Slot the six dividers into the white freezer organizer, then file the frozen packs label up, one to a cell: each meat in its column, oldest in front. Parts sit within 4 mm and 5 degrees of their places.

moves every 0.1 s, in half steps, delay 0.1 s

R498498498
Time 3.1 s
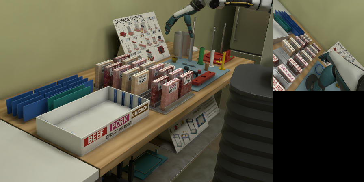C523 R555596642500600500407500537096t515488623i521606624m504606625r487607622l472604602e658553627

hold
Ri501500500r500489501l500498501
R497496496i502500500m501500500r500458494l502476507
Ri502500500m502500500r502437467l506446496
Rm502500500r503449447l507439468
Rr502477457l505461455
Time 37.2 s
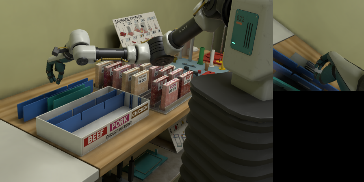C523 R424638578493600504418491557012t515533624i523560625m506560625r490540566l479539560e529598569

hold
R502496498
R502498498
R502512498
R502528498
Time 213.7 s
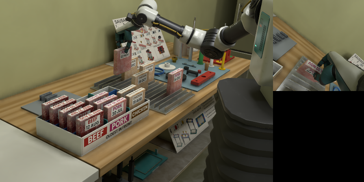C523 R490609621500600500418500557008t515530624i515562626m507545563r490543556l478542551e580588578

R478456437
R471478415
R467490400
R466496394
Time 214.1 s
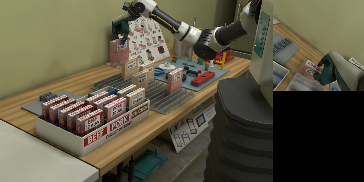C523 R485601608500600500418500557008t515530624i515562626m507545563r490543556l478542551e571593570

R463498392
R463498392500500498500
R464498394
R464498394
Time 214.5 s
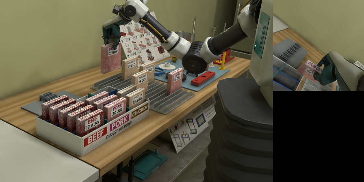C523 R478602588500600500418500557008t515530624i515562626m507545563r490543556l478542551e561599556

R463498392
R466496394
R466498394
R467498400498500498500
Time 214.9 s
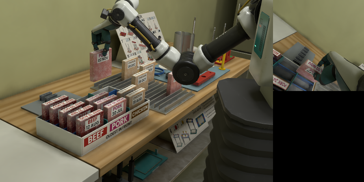C523 R470602567501600500418500557008t515530624i515562626m507545563r490543556l478542551e550602534

R471496413
R480496434
R487498455
R494496475
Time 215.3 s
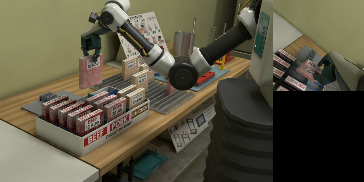C523 R463603547501600499418502557008t515530624i515562626m507545563r490543556l478542551e544600515

hold
hold
hold
hold
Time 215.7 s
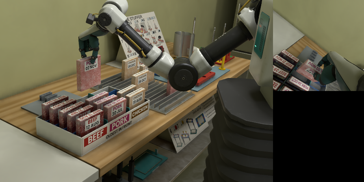C523 R462603546501600499418502557008t515530624i515562626m507545563r490543556l478542551e543600514

R500512498
R500534500
R500566502
R500588502500502502500
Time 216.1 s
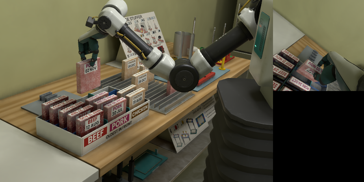C523 R462607546502600499418502557008t515530624i515562626m507545563r490543556l478542551e545602514

R502604500
R502600498
R503584495
R502558498
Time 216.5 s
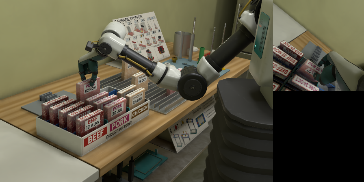C523 R461630546501600499419502558008t515530624i515562626m507545563r490543556l478542551e554610514

R502536498
R502520498
R502506498
R504502497
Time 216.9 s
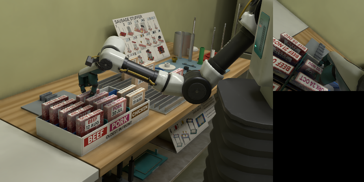C523 R461638546501600499419501558008t515530624i515562626m507545563r490543556l478542551e556611514

hold
R502502498
R502504498t501510497i502489496
Rt500504499i500496499
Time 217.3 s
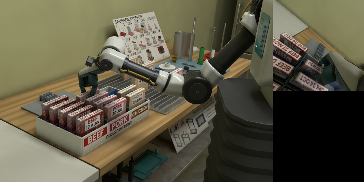C523 R461638546500600499419501558008t515530624i515562626m507545563r490543556l478542551e556611514

R504506497t500499500i500501500
Rt500497500i500504500
R502500498t500495500i500505500
R500482498t500493500i500508500m500498503r500498504l500498504
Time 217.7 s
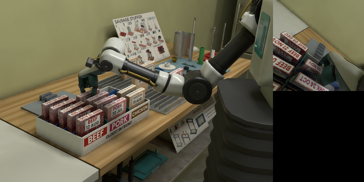C523 R461639546501600499419501558013t515527624i515565625m507545563r490543556l478542551e556611514

R500464498t501493500i500506500m500499506l500499503
R500444502i500503500r500498507l501498506
R499436508t500499500m499500506r500500504l501500503
R498452529t500502500m499500506r500500504l500500503
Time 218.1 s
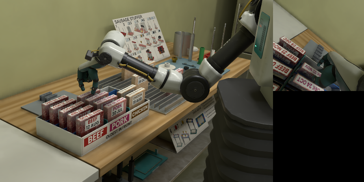C523 R461629547501600499419501558022t515521624i515571626m507544569r490541562l479540556e553609515

R496474551r500500502l500500502
R494492580502498500500i500499500r500500502
R493500598r500500502
R494504604500498502500m500500501l500500501
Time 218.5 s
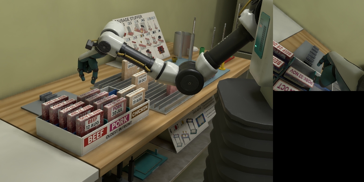C523 R459627563501600500418501557020t516523624i515571626m506544573r490541565l478540558e551606527

R493502602r500499501
R495502590
R495500574
R498500551502500502500l501499501
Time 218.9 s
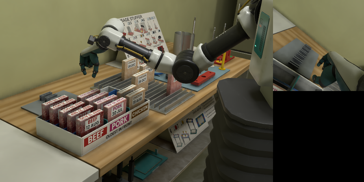C523 R458629581500600499418501557019t516523624i515571626m506544574r490540566l478540559e550601538

R499498531
R502498512
hold
hold
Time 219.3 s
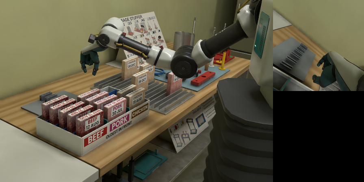C523 R458629587500600500418500557019t516523624i515571626m506544574r490540566l479539560e550599542

hold
B498499500
B492496500
B483492499
B474489499
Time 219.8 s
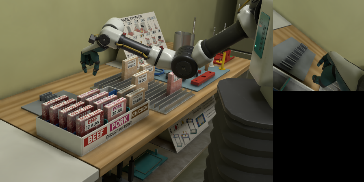C523 R459629588500600500418500557019t516523624i515571626m506544574r490540566l479539560e554599544

B467486499
B461482498
B456480498
B453479498
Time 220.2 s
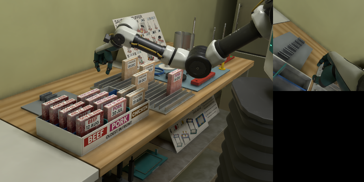C523 R477629594500600500418500557019t516523624i515571626m506544574r490540566l479539560e571599550

B452479498
B453479498
B456480498
B461482498
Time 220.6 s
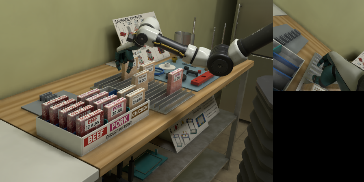C523 R498629602500600500418500558019t516523624i515571626m506544574r490540566l479539560e592599557

B467485498
B474488499
B482492499
B491496500
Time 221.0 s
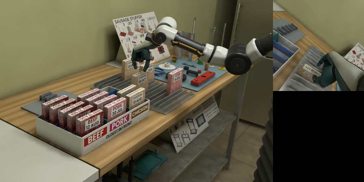C523 R512629607499600500418499558019t516523624i515571626m506544574r490540566l479539560e603599560

hold
hold
hold
hold
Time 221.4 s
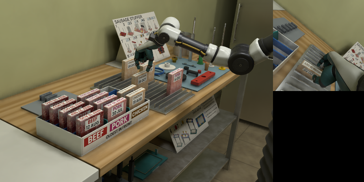C523 R513629607500600500418500558019t516523624i515571626m506544574r490540566l479539560e605599561

hold
hold
hold
hold
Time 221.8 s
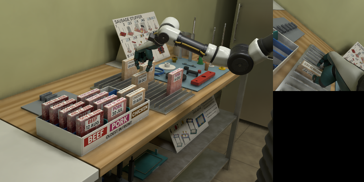C523 R514629608500600500419500558019t516523624i515571626m506544574r490540566l479539560e605599561

R495508497
R491520497
R493524497500498500500
R500518498
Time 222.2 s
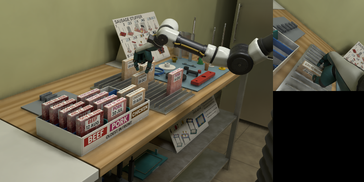C523 R512632607500600500418500558019t516523624i515571626m506544574r490540566l479539560e604598560

R502510498
hold
hold
hold
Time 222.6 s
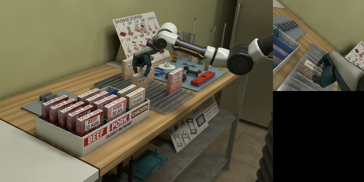C523 R512635607500600500418500557019t516523624i515571626m506544574r490540566l479539560e604599560

R502498498t500504500i500494500
R502502498
R504506497i500494500
R504506497t499503500i500494499
R502504498t499503500i500494500
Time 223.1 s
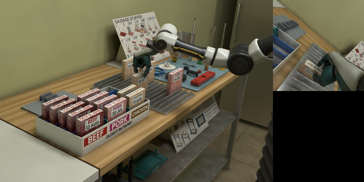C523 R512636607500600500418500557012t515527624i515564626m506544574r490540566l479539560e605599560

Rt499504500i500494500
R502498498t500501500i500498500
Rt501506498i501493497m500500498r500500499l500501499
Rt502512496i502488495m500500497r500500497l501500497
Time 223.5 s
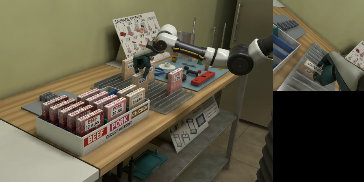C523 R512637607500600500418500557010t515528624i515561626m506544574r490540566l479539560e605599560

Rt501514496i502487495l501500497
R504494497t501514497m500500497r500500497l501500497
R504482497m500500497r500500497l501500497
R502462498m500500497r500500497
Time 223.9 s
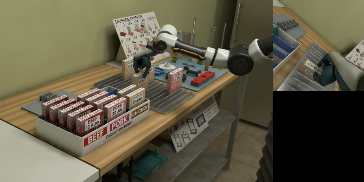C523 R512636607500600500418500557009t515529624i516560625m506544570r490540562l479539556e605599560

R500430498m500500497r500500497l500500498
R502402498
R502386498m500500497r500501497l500501498
R501386496
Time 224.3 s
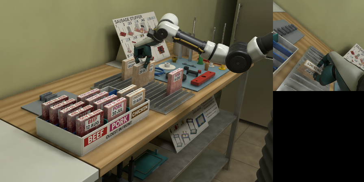C523 R512622607500600500418500557009t515529624i516560625m506544567r490540559l479539554e603597561

R496398488m500500497l500501498
R490416475
R476444451t502514496m500501497r499501499l500501499
R463468431500500498500
